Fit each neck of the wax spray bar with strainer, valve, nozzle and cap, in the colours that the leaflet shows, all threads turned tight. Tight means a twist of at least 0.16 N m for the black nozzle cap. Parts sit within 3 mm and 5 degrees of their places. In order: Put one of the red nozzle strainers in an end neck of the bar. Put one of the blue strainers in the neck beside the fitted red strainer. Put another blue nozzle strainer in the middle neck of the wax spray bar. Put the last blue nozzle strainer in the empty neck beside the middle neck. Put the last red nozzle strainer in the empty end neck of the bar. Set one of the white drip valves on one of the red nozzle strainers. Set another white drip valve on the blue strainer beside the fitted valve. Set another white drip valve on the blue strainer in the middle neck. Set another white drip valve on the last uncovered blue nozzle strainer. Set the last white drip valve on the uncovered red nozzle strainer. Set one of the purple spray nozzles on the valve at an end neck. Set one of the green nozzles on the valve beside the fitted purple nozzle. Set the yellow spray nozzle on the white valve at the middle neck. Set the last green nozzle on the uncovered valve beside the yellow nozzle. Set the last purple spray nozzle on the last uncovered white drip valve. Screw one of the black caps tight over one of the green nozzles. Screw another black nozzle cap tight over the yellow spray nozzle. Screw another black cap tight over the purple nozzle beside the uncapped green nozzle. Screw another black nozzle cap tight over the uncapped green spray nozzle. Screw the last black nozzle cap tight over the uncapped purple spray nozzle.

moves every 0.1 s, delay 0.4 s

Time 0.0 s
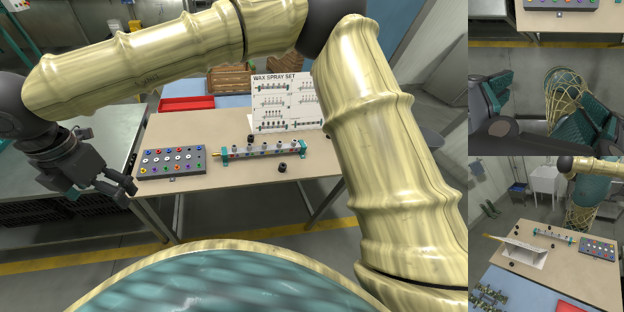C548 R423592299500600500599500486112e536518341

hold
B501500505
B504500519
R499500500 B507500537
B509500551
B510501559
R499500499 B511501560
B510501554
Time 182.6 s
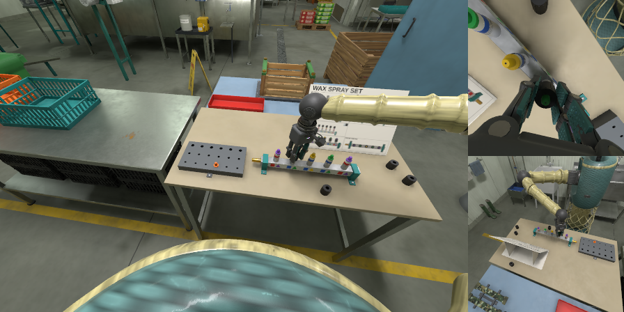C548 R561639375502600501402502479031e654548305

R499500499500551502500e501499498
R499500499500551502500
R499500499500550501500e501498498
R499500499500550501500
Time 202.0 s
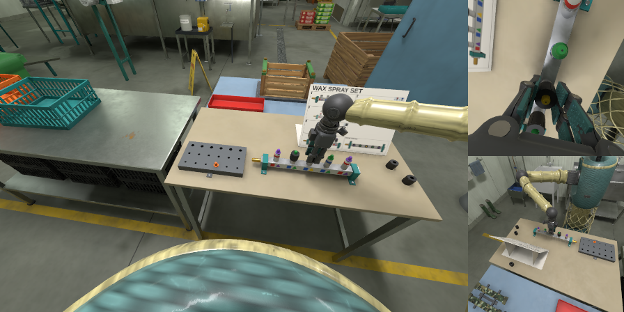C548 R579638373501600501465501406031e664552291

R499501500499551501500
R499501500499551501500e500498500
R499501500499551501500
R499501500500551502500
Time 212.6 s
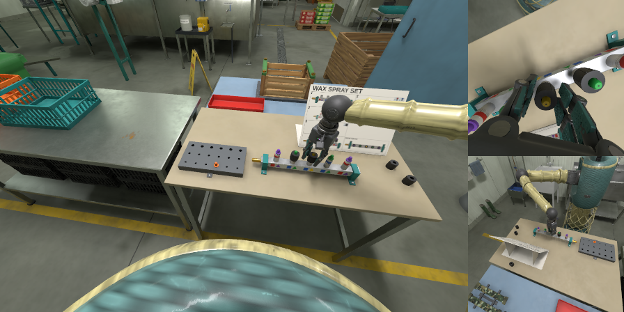C548 R579639373500600500419501559043e664551291

R500500500501450500500
R500500500501450500500
R499499500500450500500
R499499500500450500500e501505500
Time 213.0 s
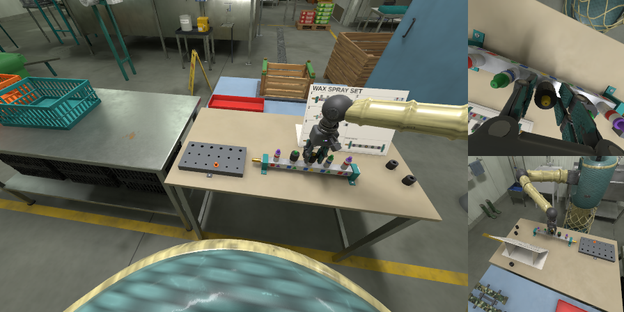C548 R579639373500600500401500486043e664552291

R499500500501449500500
R500500499501450500500
R499500500500450500500
R499500500500450500500
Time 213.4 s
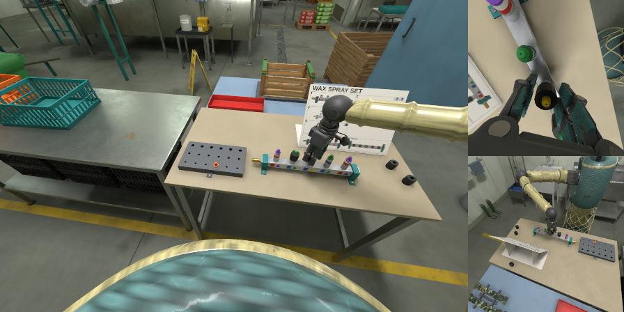C548 R579639373500600500439500421043e664553291

R499500500501450500500e501504499
R500499500501450500500
R500499500500450499500
R499499500500450499500e501503500
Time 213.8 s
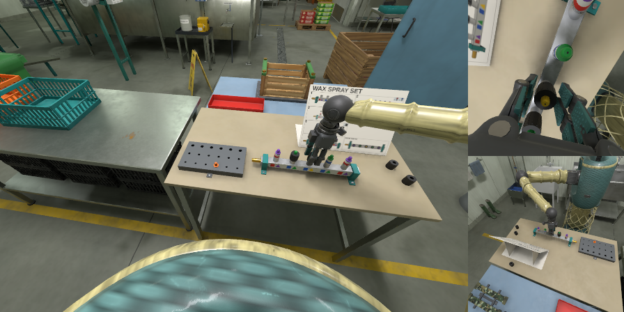C548 R579639373500600500512500401043e665554291

R499500500500461500500
R500500499500482500500
hold
R499500500500500500500
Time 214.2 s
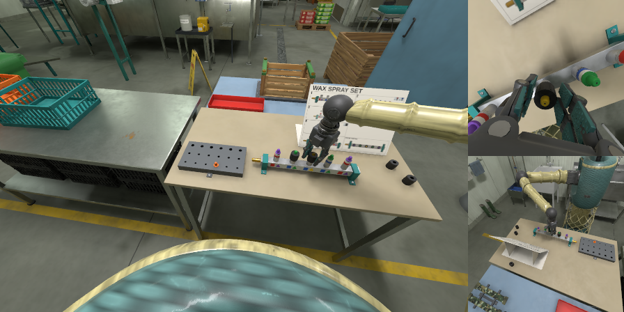C548 R579639373500600500578500437043e665555291

R499500500500500500477
hold
hold
hold
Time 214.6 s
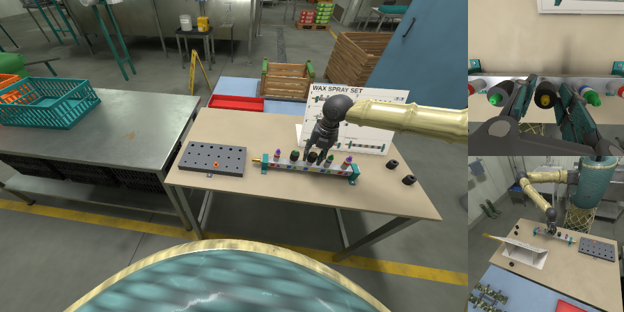C548 R579639373500600500591500459043e665555291

hold
hold
R500500500500512500500
R500500500500532500500
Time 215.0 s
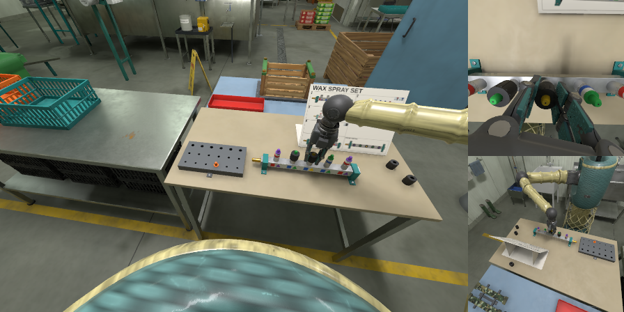C548 R579639373500600500591500459030e665555291

R500500500500545500500
R500500500500550500500e500500500
R500500500499551500500
R500500500499550500500
R500500500499550500500
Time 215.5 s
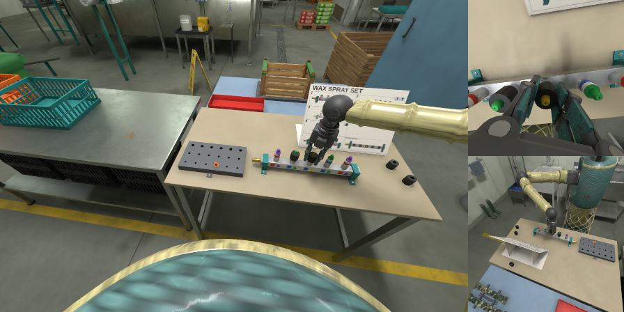C548 R579639373500600500574500433030e665554291

R500500500499551500500e500499500
R500500500499550500500
R500500500499550500500
R500500499499551501500e500499500
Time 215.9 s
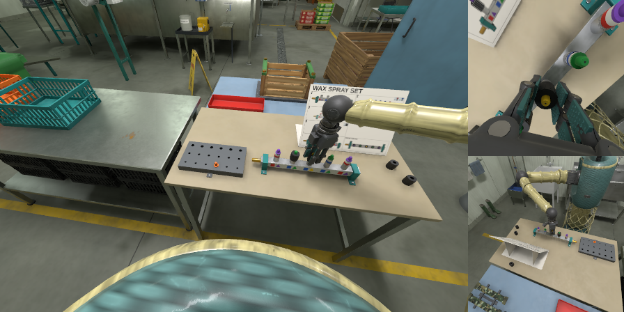C548 R579639373500600501506501400030e665553291

R500500499499550501500
R500500499499550501500
R500500499499551501500e499497500
R500500499499550501500
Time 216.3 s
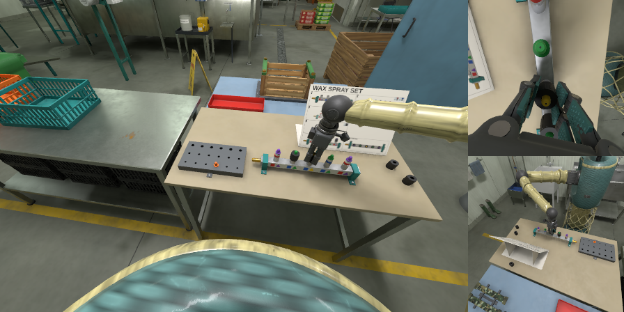C548 R579639373501600501434501425030e664553291

R499500499499550501500e500500500
R499500499499550501500
R499500499499550502500
R499500499499551502500
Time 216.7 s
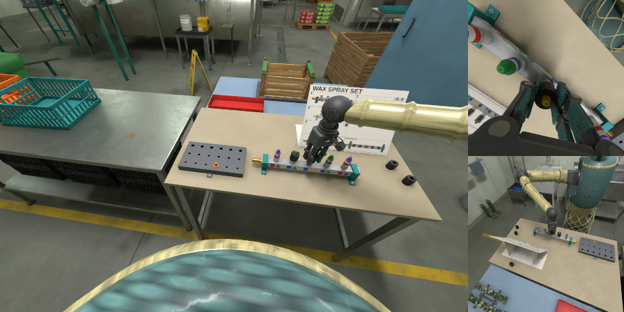C548 R579639373501600501400501492030e664551291

R499500499499551501500e501500499
R499500499500550501500
R499500499500550501500
R499500499500550501500
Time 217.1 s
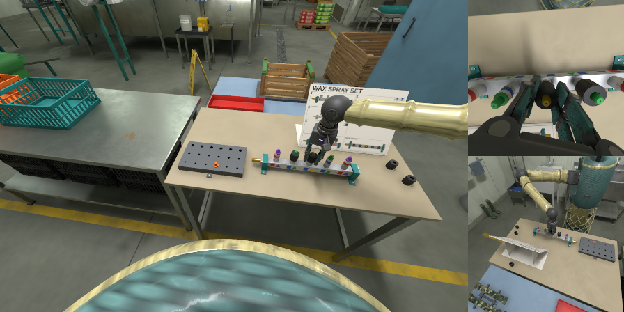C548 R579639373501600500423501564030e663549292

R499500499500550501500e501499498
R499500500500539501500
R499500500500518501500
hold
